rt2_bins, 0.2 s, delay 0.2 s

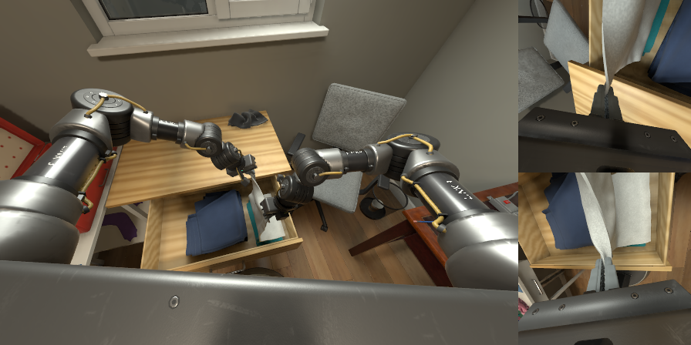R 369 -16 273, 0 34 -94, 32 -89 -32, 4. L 559 60 280, 34 -36 -87, -15 89 -42, 3. Base. Head 3 54. Camera 123 3 889, 58 3 -81, 5 -100 0

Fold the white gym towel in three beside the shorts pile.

0 131 119 119 128 129 127 251 131 119 118 128 128 128 245 128 128 128 128 128
